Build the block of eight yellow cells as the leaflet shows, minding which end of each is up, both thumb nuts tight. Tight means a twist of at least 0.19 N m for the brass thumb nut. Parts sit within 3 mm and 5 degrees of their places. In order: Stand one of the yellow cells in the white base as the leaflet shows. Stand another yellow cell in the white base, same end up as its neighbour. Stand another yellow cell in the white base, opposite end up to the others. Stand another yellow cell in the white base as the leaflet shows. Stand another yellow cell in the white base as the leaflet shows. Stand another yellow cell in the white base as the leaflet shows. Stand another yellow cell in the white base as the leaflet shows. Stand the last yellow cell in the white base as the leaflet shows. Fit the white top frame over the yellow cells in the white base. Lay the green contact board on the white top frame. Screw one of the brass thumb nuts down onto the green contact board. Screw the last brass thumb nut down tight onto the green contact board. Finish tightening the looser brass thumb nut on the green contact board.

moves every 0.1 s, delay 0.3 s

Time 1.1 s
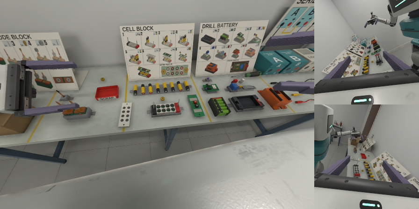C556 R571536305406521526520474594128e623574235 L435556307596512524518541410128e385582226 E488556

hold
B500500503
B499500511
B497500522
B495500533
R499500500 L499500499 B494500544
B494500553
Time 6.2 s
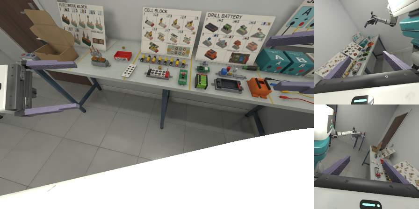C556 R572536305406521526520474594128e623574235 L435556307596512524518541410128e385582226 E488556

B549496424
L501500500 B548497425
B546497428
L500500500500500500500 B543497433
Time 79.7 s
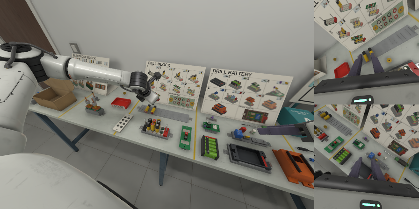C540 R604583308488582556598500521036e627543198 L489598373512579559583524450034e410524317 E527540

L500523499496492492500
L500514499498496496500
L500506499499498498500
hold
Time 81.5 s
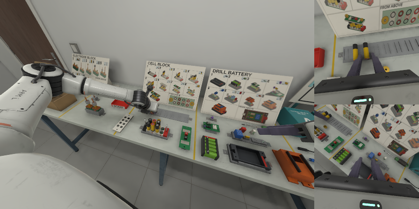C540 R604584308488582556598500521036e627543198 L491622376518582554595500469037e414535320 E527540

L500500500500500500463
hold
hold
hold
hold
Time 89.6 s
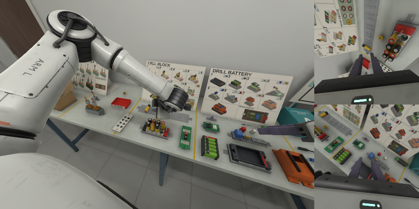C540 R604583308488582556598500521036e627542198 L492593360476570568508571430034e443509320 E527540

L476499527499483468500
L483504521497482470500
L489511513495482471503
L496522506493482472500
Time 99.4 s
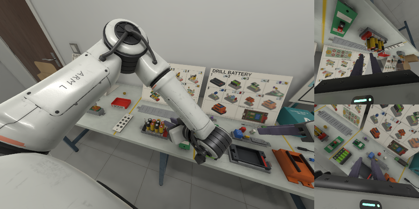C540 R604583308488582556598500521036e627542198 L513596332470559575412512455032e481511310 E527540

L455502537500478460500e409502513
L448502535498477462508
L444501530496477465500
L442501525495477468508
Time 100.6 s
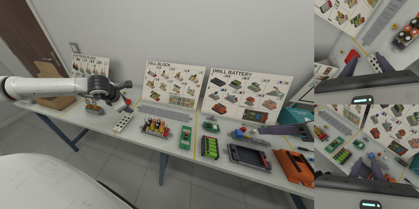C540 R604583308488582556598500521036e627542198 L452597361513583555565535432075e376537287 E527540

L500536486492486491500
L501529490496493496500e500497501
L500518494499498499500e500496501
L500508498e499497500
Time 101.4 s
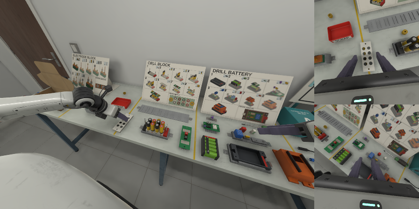C540 R604583308488582556598500521036e627542198 L445613353519588545592500462075e372540280 E527540

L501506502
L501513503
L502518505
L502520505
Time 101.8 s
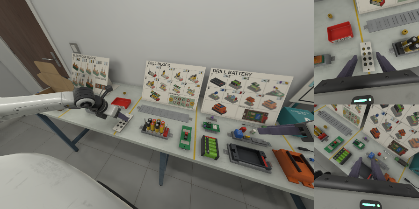C540 R604583308488582556598500521036e627542198 L446613353519588545592500461075e373540281 E527540

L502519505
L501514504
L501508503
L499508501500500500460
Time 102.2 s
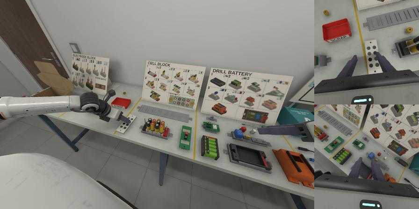C540 R604583308488582556598500521036e627542198 L446621355518588545592500461075e374539285 E527540

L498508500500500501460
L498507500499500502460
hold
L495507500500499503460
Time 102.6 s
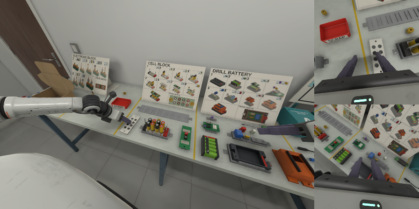C540 R604583309488582556598500521036e627542199 L447623357521587545592499461075e375539287 E527540

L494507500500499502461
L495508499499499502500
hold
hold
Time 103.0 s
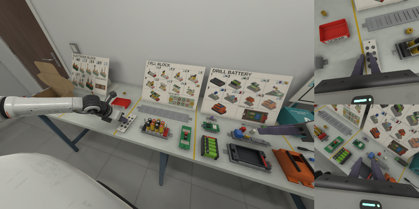C540 R604583309488582556598500521036e627542199 L447622357520587546592499461000e375539287 E527540

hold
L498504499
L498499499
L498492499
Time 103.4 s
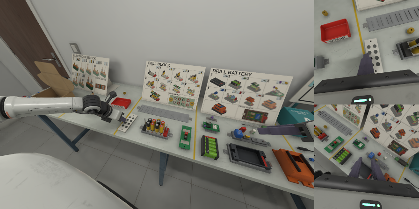C540 R604583309488582556598500521036e627542199 L447622357520587546592500461000e375538287 E527540

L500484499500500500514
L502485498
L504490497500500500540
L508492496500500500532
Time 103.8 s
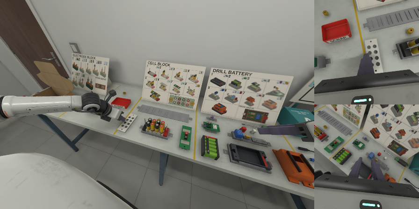C540 R604583308488582556598500521036e627542198 L447620356519587545592500461000e375538286 E527540

L510492495500500500535
L510492494
L509493494500500500512
L507495496
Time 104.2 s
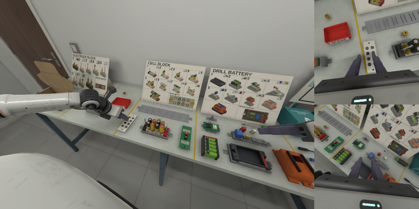C540 R604583308488582556598500521036e627542198 L449615355519587545592500461053e375538285 E527540

L504497498
hold
L501500500
hold
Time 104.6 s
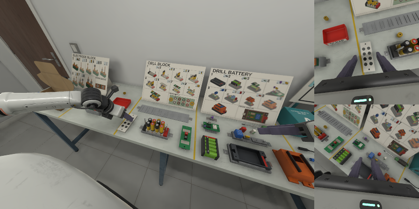C540 R604583308488582556598500521036e627542198 L453613353519587545592500461076e376538287 E527540

hold
L500504501
L500507502
L501512503
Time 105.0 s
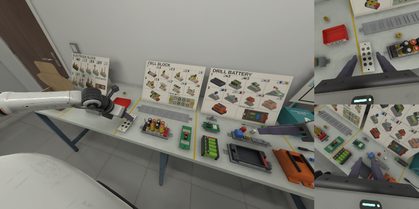C540 R604583308488582556598500521036e627542198 L453612353519587545592500461076e376538287 E527540

L502517504
L501520505500499500500
L501519506
L501514504
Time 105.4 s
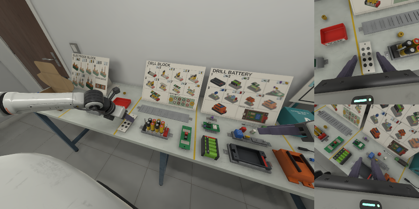C540 R604583308488582556598500521036e627542198 L454618354519587545592500461076e377537290 E527540

L501508502
L500504501
hold
hold
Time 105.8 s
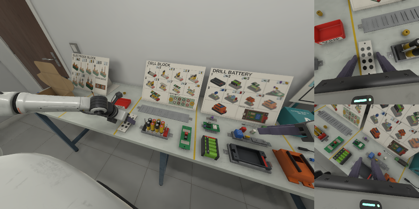C540 R604583308488582556598500521036e627542198 L454624356519587545593500462076e380537293 E527540

L500500500500500500460
L500500500500500500460
L500500500500500500460
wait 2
L500500500500500500460
L500500500500500500490
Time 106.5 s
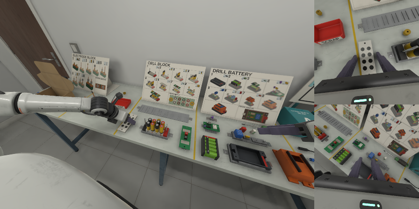C540 R604583308488582556598500521036e627542198 L454624356519587545593500462065e380537293 E527540

L500500500500500500490
L501500500500500500490
hold
L500500500
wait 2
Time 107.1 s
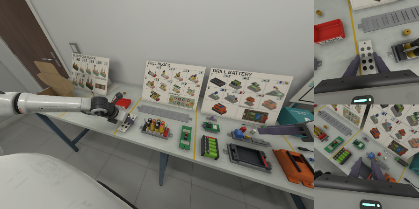C540 R604583308488582556598500521036e627542198 L454624356519587545593500462054e380537293 E527540

hold
L500494500
L500486500
L500473500
L500462500
L501456499500505500500
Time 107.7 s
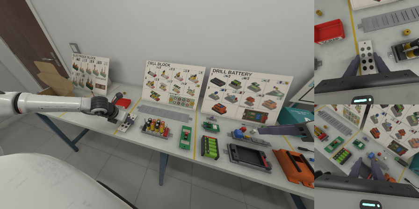C540 R604583308488582556598500521036e627542198 L454623356519587545593500462054e379537292 E527540

L502456499500511501500
L506465498499519501500
L512477496499527500500
L523488492500533499500
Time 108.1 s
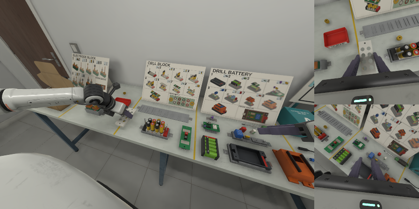C540 R604583308488582556598500521036e627542198 L454608356520587545591500460054e377537288 E527540

L533495487501536500500
L542499483501537500500
L548500482500537500500
L549500481500537500500e527486533
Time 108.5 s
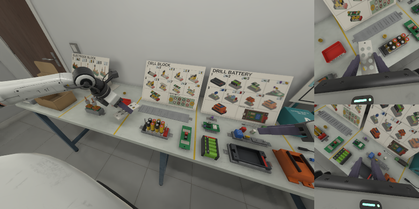C540 R604583308488582556598500521036e627542198 L462597353537588531565500424054e377536289 E527540

L548500480500536500500
L544500481500534499500
L540502482500532499500
L530504487501524499500
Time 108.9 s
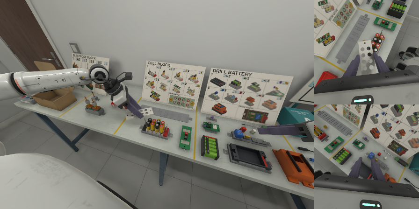C540 R604583308488582556598500521036e627542198 L480597346547588510521500402054e385532299 E527540

L519506491500515500500
L509506496500508500500
L502505499
hold
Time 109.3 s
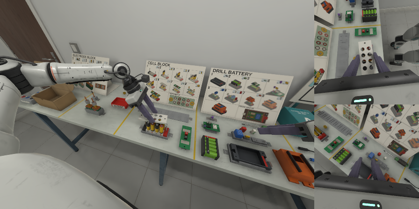C540 R604583308488582556598500521036e627542198 L497598338547587488476500403054e399529311 E527540

L499501500
hold
hold
hold
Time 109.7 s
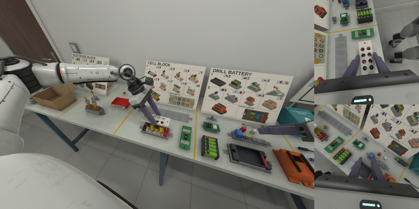C540 R604583308488582556598500521036e627542198 L499600337546587485469500405054e402530313 E527540

L500500501
L499501502
L499505501
L499508500
L500512500
L500513500
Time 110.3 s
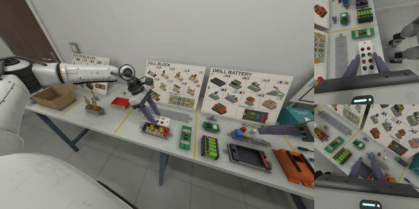C540 R604583308488582556598500521036e627542198 L499600338546587485469500405054e402530313 E527540

L500510500
L500506501
L500503501
L500501500
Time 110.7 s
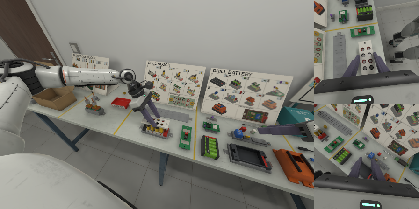C540 R604583308488582556598500521036e627542198 L499605338546587485469500405054e402532314 E527540

hold
hold
L500500500500500500513
hold
hold
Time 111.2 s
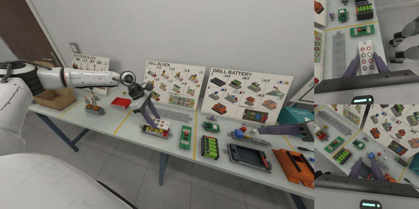C540 R604583308488582556598500521036e627542198 L499606338546587485469500405054e402532314 E527540

hold
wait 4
L500497500
L500492500
L500485500e499493499
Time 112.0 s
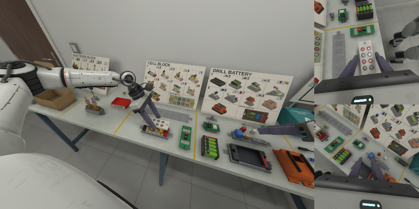C540 R604583308488582556598500521036e627542198 L499606338546587485469500405067e402532314 E527540

L501481500500499500500e498490498
L503483499500494500500
L508488498500486500491
L519493495500478500500
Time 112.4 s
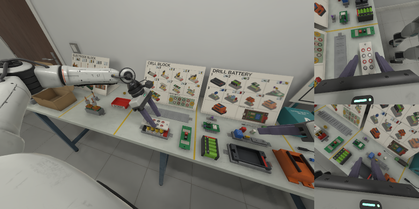C540 R604583308488582556598500521036e627542198 L499602338546587485469500405067e402531313 E527540

L529497492500472499500
L535500489500470499500
L539500487500471499487
L540500486500472499481
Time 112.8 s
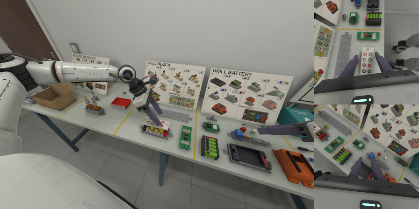C540 R604583308488582556598500521036e627542198 L507597336549587500500500400060e403526313 E527540

L540500486500471499500e549501519
L540500487500469499500e557515519
L539500488500466498496e565515515
L531502490500462498500
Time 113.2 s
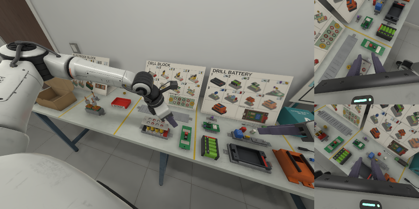C540 R604583308488582556598500521036e627542198 L524598330545587521541501409039e420522321 E527540

L521507493501459499500
L509518497501464499500
L501526500501473499500
L497525501500484499500
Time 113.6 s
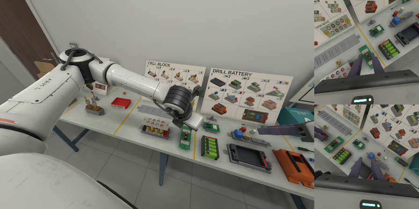C540 R604583308488582556598500521036e627542198 L537599325528586542583501444035e450527324 E527540

L498518501500493500500
L500509500
hold
hold
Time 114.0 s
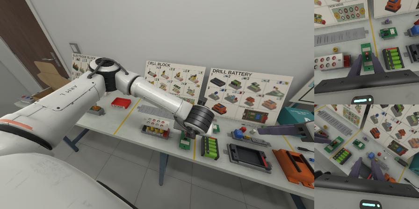C540 R604583308488582556598500521036e627542198 L537608325516586549595500469035e460532323 E527540

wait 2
L500503501
L500507502
L501512504
L502517505
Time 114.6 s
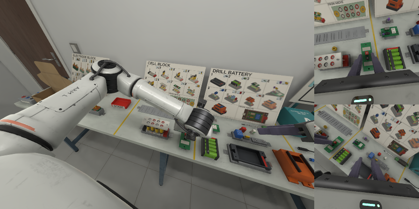C540 R604583308488582556598500521036e627542198 L537610325516586549595500469035e461534323 E527540

L502519505e501507500
L501518506
L501514504
L501509502
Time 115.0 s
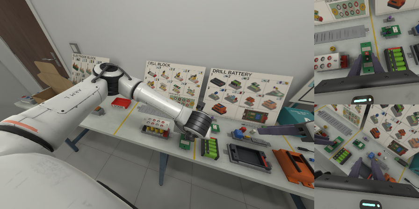C540 R604583308488582556598500521036e627542198 L538615327515586549595500469035e461537323 E527540

hold
L500501500
L500500500500500499466
hold
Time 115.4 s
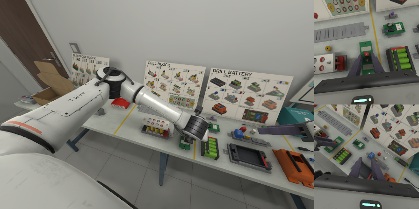C540 R604583308488582556598500521036e627542198 L538621329515586549595500469035e462539323 E527540

L500500500500500500500
hold
hold
hold
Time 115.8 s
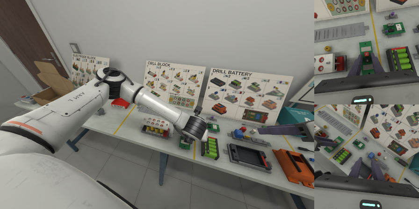C540 R604583308488582556598500521036e627542198 L538621329516586549595500469035e461539323 E527540

hold
hold
L500495500
L500489500
L500480500
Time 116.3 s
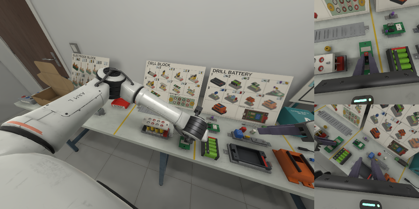C540 R604583308488582556598500521036e627542198 L538621329516586549595500469015e461539323 E527540

L500471500
L500464500
L500459500e497474499
L500458500
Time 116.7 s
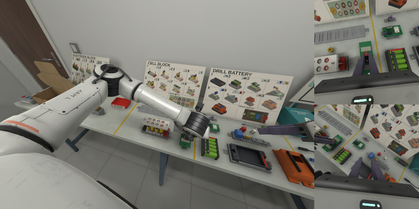C540 R604583308488582556598500521036e627542198 L538613328516586549595500469015e460535323 E527540

L500458500
L500462500
L500468500
L500477501
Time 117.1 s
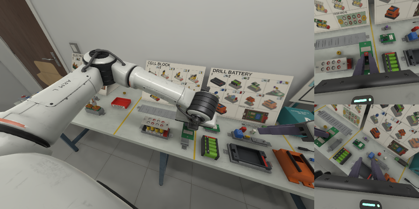C540 R604583308488582556598500521036e627542198 L538594328516586549595500469015e458525323 E527540

L500486501
L500494500
hold
hold
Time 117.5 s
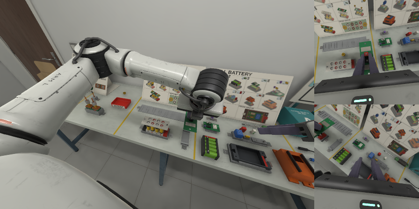C540 R604583308488582556598500521036e627542198 L538584329516586549595500469015e457520322 E527540

hold
B500500496
B502500488
B504500478
L501500500 B505500469
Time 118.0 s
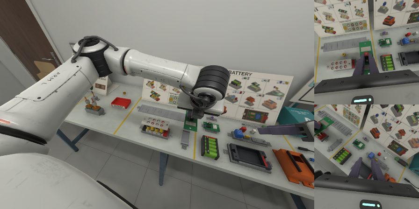C540 R604583308488582556598500521036e627542198 L538583328516586549595500469015e457519322 E527540

R501500499 L501500500 B506500461
B507500454
L501500500 B509499446
L501500500 B510499440
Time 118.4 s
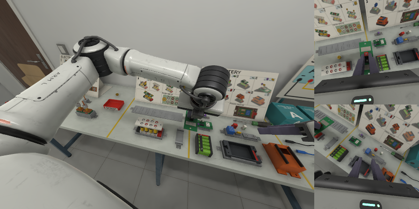C540 R604583308488582556598500521036e627542198 L538583328516586549595500469015e458519322 E527540

R501501500 B511499434
B511499429
R501500499 B512499425
L501500500500501500500 B513500423
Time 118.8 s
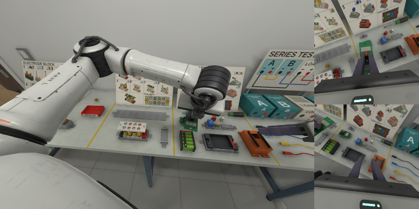C540 R604583308488582556598500521036e627542201 L539583328516586549595500469015e454519320 E527540

L501500500 B513500421
B513499419
B513498419
B513499420
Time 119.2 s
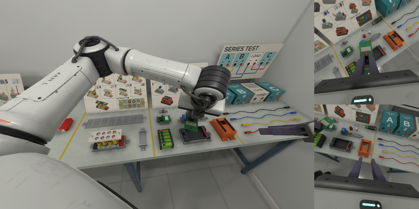C540 R605583308488582556598500521036e627542201 L539583328516586549595500468015e454519320 E527540

B513499422
B512499426
B511499430
R500500500 B510500434
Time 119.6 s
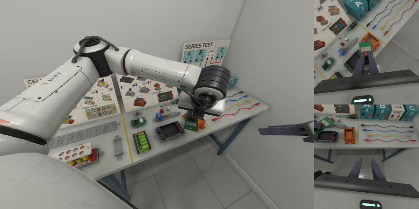C540 R605583308488582556598500521036e627542198 L539583328516586548595500468015e458520322 E527540

B510500440
B509499447
L499500500 B508499454
R500500500 B506500461
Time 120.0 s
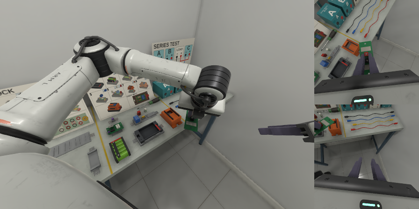C540 R605583308488582556598500521036e627542198 L539583328516586549595500468015e458520322 E527540

L499499500 B505500470
R498499501 B503500479
R499500501 L499500501 B502500488
R499500501 B499500494
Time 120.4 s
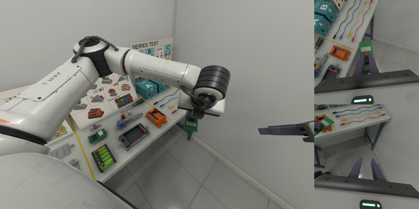C540 R605583308488582556598500521036e627542199 L539583328516586549595500468015e456520321 E527540

B492500494
B480500489
L499498498501499500500 B467501481
R500498497 L500498497 B456501473
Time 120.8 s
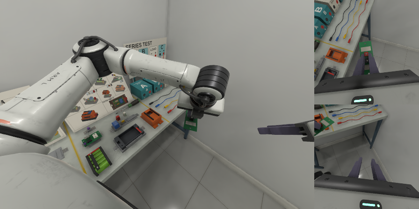C541 R604583308488582556598500521036e627542198 L538583328516586548595500468015e457519321 E527540

B448501468
B442502464
R500500499 B438503462
B436502461
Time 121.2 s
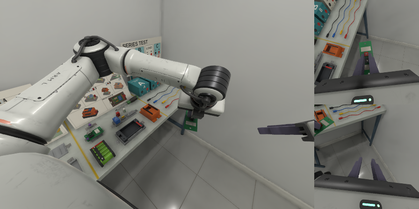C540 R604583308488582556598500521036e629542203 L538583328516586549595500469015e457519324 E527540

B438502462
B442502465
B449502469
B458501474
